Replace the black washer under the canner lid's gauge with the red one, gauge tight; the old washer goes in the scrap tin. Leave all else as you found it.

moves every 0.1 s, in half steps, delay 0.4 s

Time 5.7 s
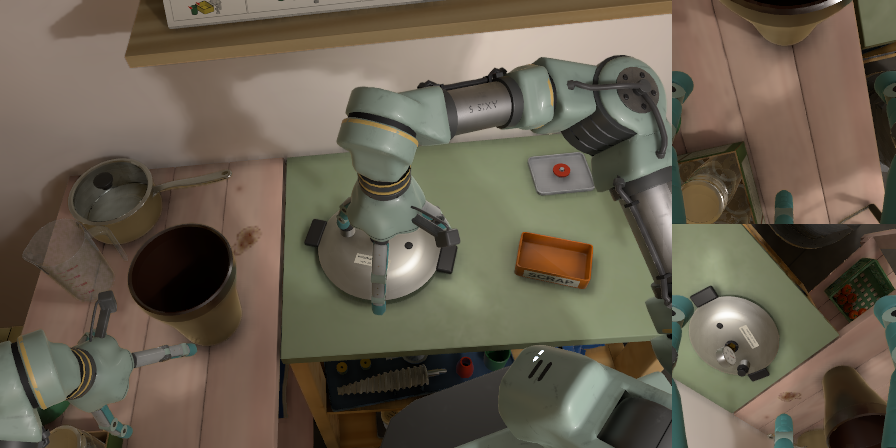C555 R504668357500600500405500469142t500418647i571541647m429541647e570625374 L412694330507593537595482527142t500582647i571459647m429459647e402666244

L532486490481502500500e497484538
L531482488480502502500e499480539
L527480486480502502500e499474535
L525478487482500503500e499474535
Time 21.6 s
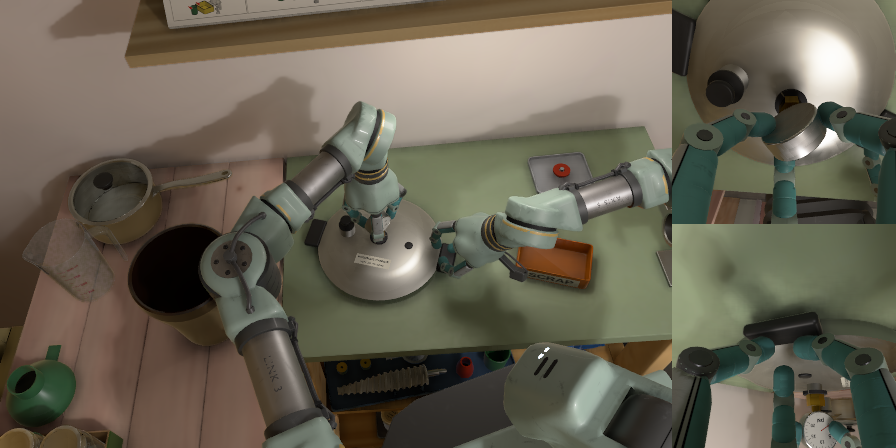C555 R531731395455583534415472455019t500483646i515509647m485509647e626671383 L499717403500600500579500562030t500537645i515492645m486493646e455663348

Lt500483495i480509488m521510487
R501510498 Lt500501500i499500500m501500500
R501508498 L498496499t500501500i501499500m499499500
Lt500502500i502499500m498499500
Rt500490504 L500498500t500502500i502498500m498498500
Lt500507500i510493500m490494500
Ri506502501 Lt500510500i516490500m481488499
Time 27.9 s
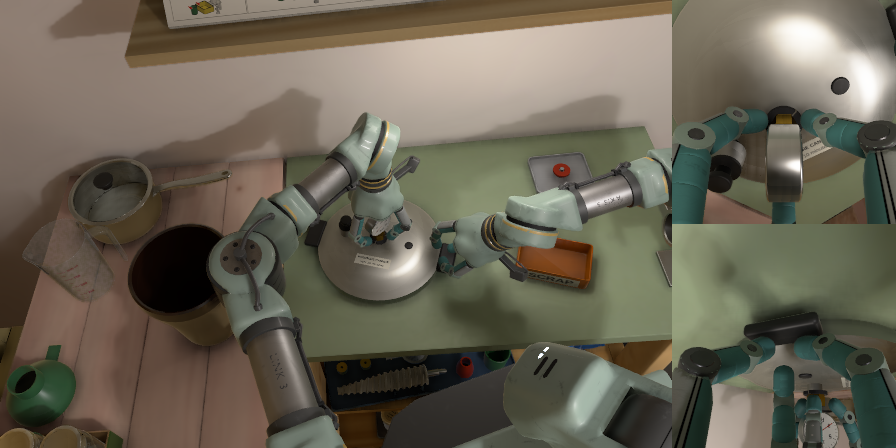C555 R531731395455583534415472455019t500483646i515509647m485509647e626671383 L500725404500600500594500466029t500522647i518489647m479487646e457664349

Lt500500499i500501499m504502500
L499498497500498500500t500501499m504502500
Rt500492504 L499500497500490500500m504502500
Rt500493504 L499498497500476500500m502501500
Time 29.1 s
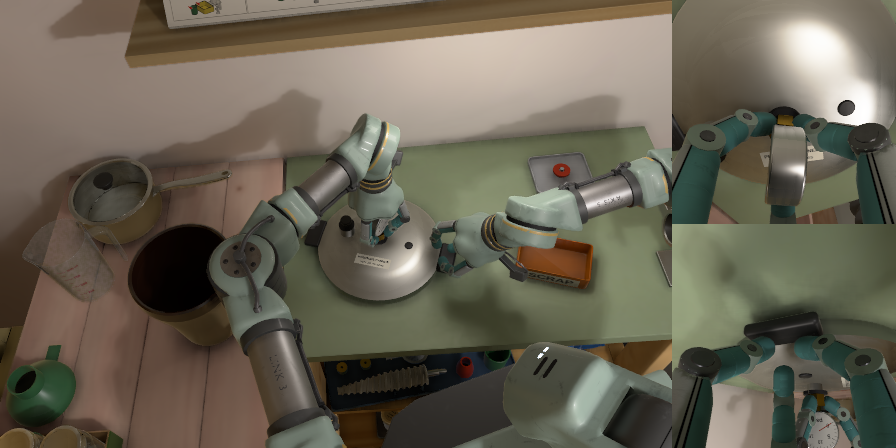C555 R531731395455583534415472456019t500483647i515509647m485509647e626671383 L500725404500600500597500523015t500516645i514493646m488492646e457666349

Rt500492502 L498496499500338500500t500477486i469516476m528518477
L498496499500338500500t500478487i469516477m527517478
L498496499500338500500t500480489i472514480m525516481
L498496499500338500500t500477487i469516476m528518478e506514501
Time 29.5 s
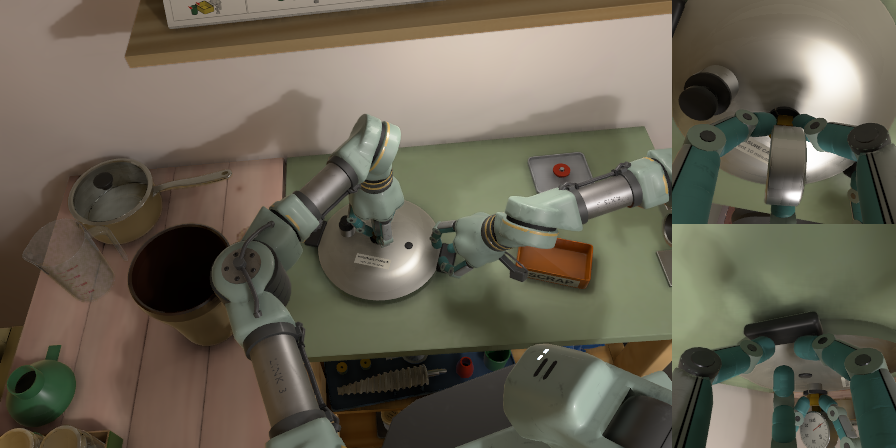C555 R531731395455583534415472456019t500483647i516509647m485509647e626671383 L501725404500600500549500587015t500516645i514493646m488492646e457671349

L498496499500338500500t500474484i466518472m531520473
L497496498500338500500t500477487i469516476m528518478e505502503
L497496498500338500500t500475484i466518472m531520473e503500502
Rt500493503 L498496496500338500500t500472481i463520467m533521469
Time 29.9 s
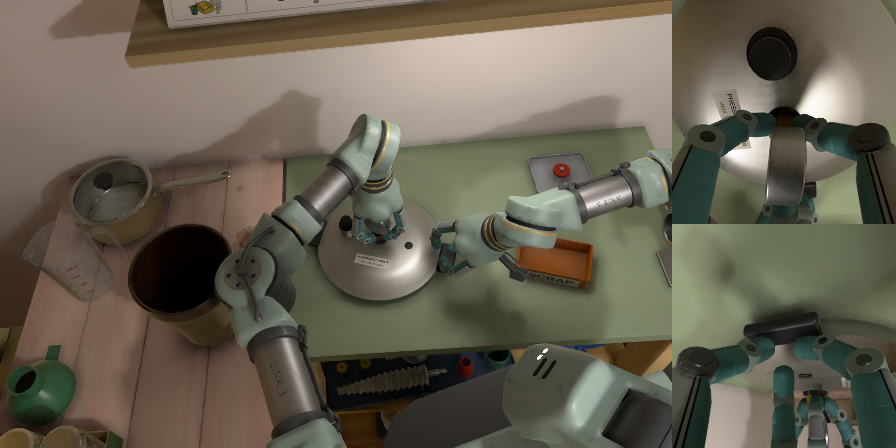C555 R531731395455583534415472455019t500483646i515509646m485509647e626671383 L501725404500600500478500598015t500516645i514492646m488492646e458674349

L498496496500338500500e503500502
L498496496500336500500t500472482e503500502
Ri501499501 L499496497500338500500i463520468e503494502
L499496497500338500500e503494502
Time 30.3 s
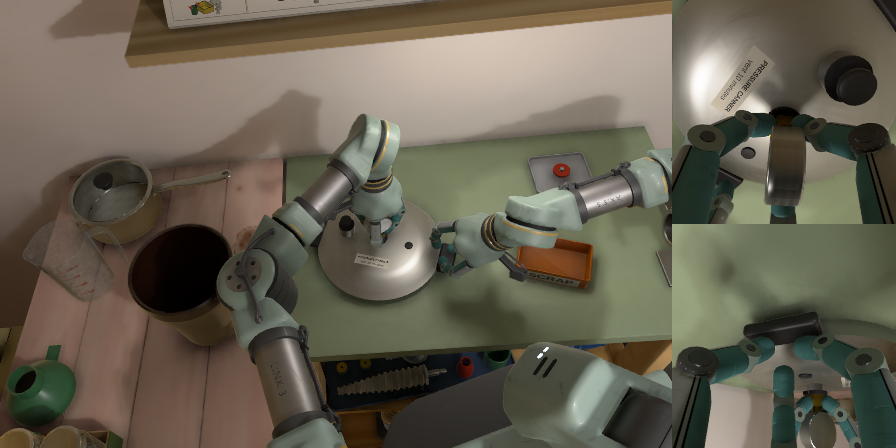C555 R531731395455583534415472455019t500483646i515509646m485509647e626671383 L501725404500600500409500540014t500515645i514492646m488492646e458675349

L499496497500344500500
L499496497500354500500t500477487i468517475m528519477
Rt500493503i502500501 L499496497500384500500t500481490i471514480m524516482
L499496497500418500500t500481489
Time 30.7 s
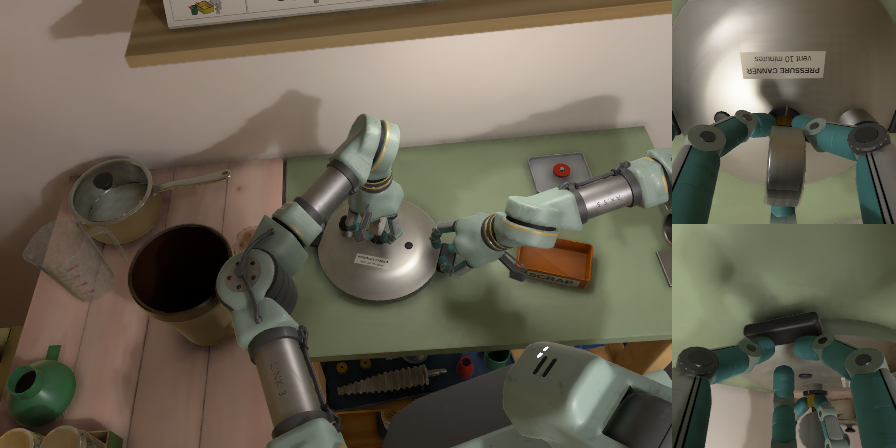C555 R531731395455583534415472455019t500483646i515509647m485509647e626671383 L500725404500600500405500469014t500515645i514492646m488492645e458675349

L499496497500454500500
Lt500480489
hold
Lt500479488i470515478m526517480
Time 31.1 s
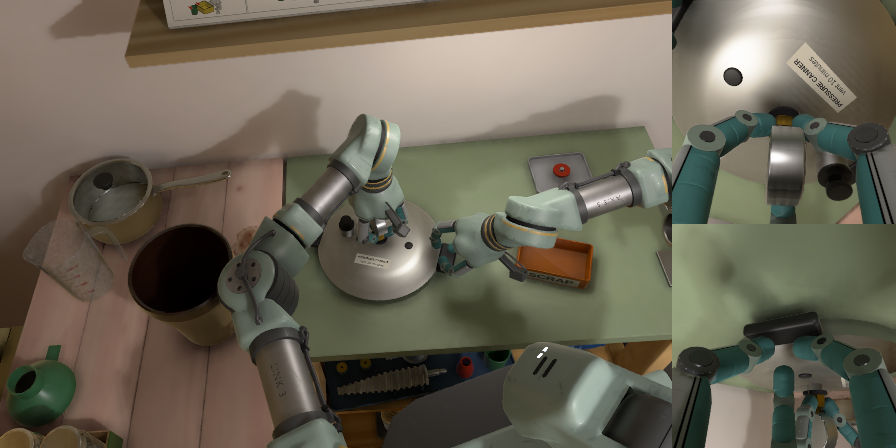C555 R531731395455583534415472455018t500483646i515508647m485509647e626671383 L500725404500600500453500412015t500516645i514492646m488492646e459677349

Lt500476485i467517473m529519475
Lt500473483i464519469m532520471
Ri503500500 Lt500478487i470516477m527517479
Lt500492496i489506494m510506494
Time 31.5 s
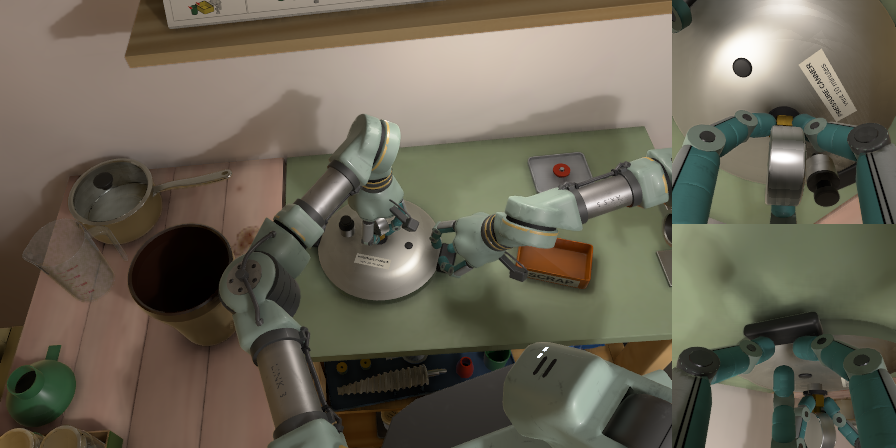C555 R531731395455583534415472455018t500483646i515508647m485509647e626671383 L500725404500600500462500408015t500516645i514492646m488492646e459677349

Lt500501500i501500500m499500500
Lt500502500i502499500m498499500
Ri502501501 Lt500503500i502499500m498499500
L499498497t500504500i503498500m497498500
Lt500506500i505497500m494497500
Lt500504501m495498500
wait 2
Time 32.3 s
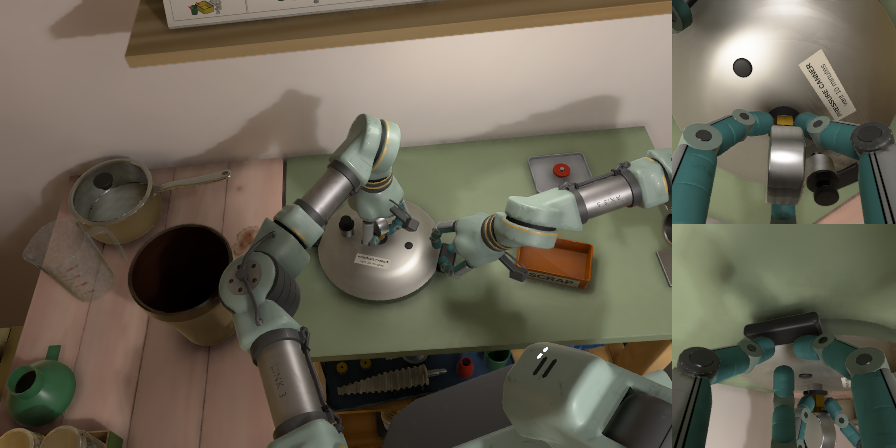C555 R531731395455583534415472455019t500483646i516509646m485509647e626671383 L500725404500600500462500408020t500518646i516491647m485490646e459677349

Ri501501501
hold
hold
Rt500493504 L499498497501500506500t500501500
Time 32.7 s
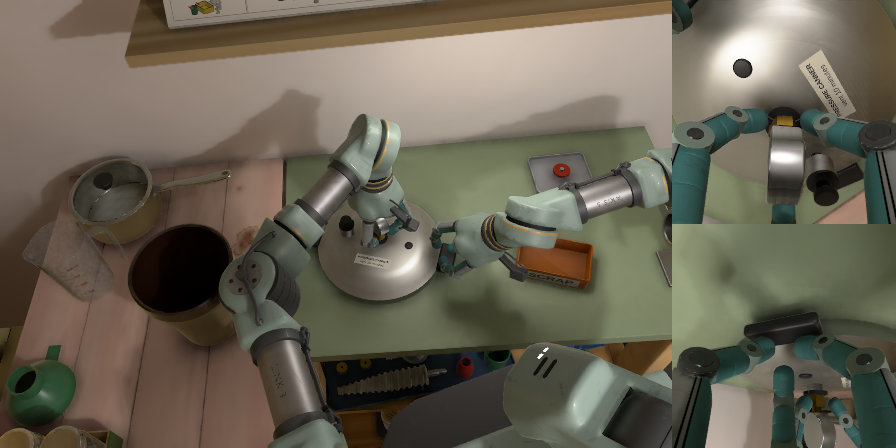C555 R531731395455583534415472455019t500483646i516509646m485509647e626671383 L500725404500600500462500408031t500524646i521488647m480488646e459677349

L499498497504500512500
L502498497506500518500
Ri501500501 L502498497506502518500
L502498497503516514500
L501496498499538509500
Rt500492502i501499500 L499498497494576506500
L498498499490610505500
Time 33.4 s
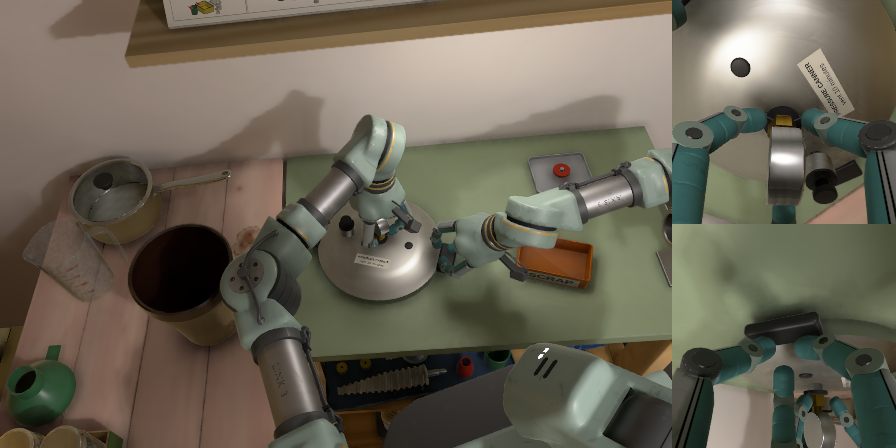C555 R531731395455583534415472456019t500484647i516509647m485509647e626671383 L500725404494600502462499408032t500524647i521488647m480488646e460676349

L498498499485638505500
Rt500492502 L498496499484652507500
L499498497482658506500
L499498497482660506500
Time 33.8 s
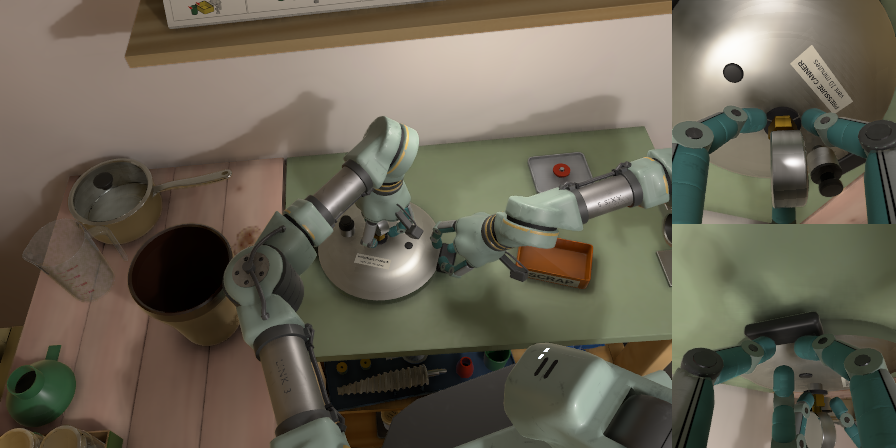C555 R531731395455583534415472455019t500484647i515509647m485509647e626671383 L501725404489599503443497418032t500524647i521488647m480488646e460673350

L499498497482660506500e503476502
L499496497482660506500
L499498497482660506500
L498498499482660506500
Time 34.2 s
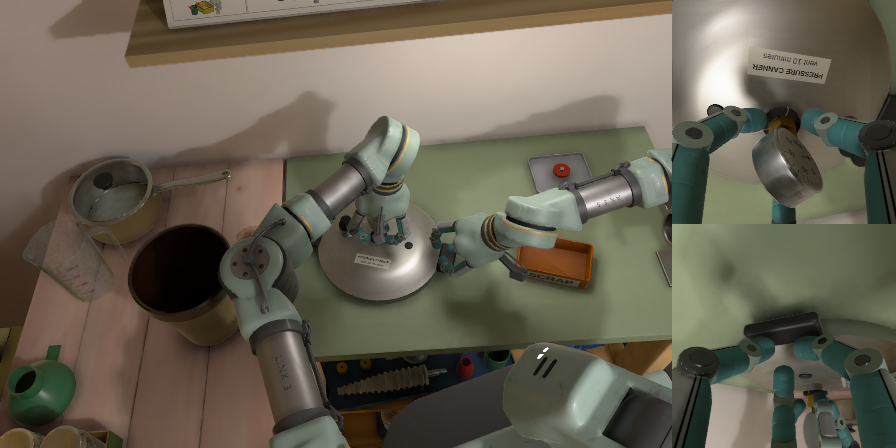C555 R531731395455583534415472455019t500483646i515509647m485509647e626671383 L501725404489599503405490471032t500524647i521488647m480488646e460669350

Rt500493503 L499498497482660506500
L501498498482660506500
L499496497482660506500
L498498499482660506500
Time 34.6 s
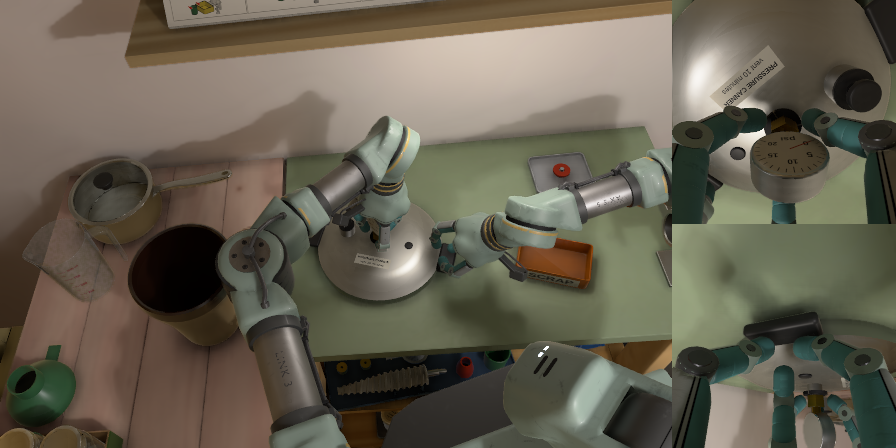C555 R531731395455583534415472455019t500483646i515509647m485509647e626671383 L500724404489599503415489551032t500524647i521488647m480488646e460664350

L498496499482660506500
L498498499481662504500
L498498499481662504500e509488501
Rt500493504 L499498497481662504500
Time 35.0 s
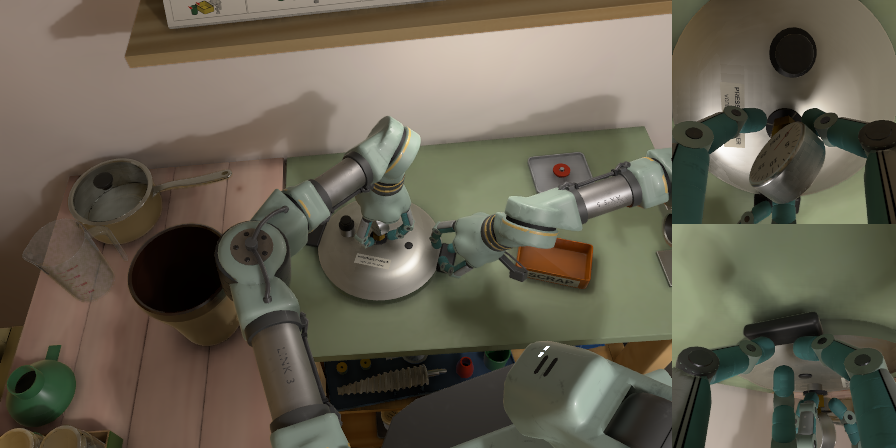C555 R531731395455583534415472455019t500483646i515509647m485509647e626671383 L501725404489599503481494598032t500524647i521488647m480488646e461660350

Ri502500501 L499498497483660504500
L501496498483660504500
Rt500492503 L499498497483660504500
L498498499482660506500
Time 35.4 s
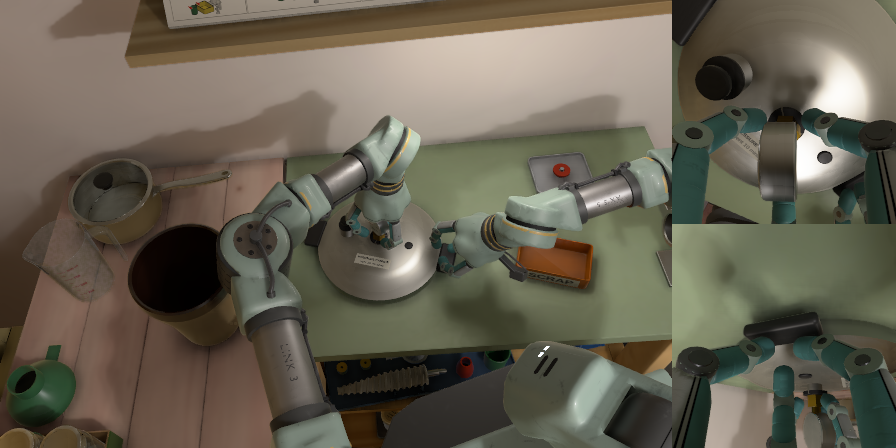C555 R531731395455583534415472455019t500483646i515509647m485509647e626671383 L500725404489599503559504580032t500524647i521488647m480488646e461655349

L498498499482660506500
L499498497482656506500
L498498499486630503500
Ri502500500 L498498499489600503500
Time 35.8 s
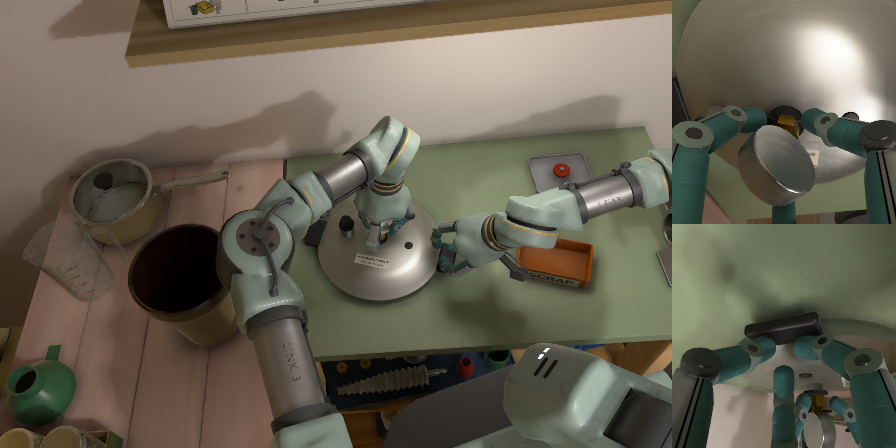C555 R531731395455583534415472456018t500484647i515509647m485509647e626671383 L501724404489599503599511500032t500524647i521488647m480488646e462652349

L498498499493560496500
Rt500492502 L497498498495532490500
L496498500494512482500
L496498500494504480500
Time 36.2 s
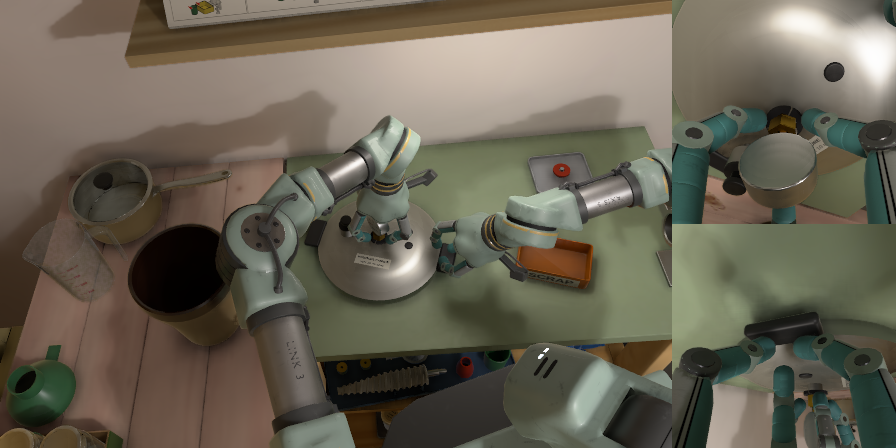C555 R531731395455583534415472455018t500483647i515509647m485509647e626671383 L501724404489599503576511435032t500524647i521488647m480488646e463650349

Rt500492503
Rt500492503
Ri501501501
hold
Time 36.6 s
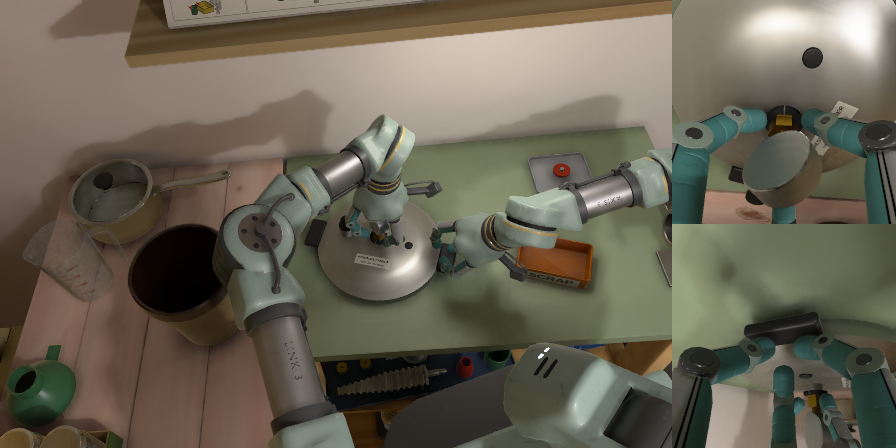C555 R531731395455583534415472455019t500483646i515509646m485509647e626671383 L500725404493600502556506418032t500524647i521488647m480488646e462650349

L499498497
Lt500495500i496502500m503502500
hold
Lt500495500i496502500m503502500
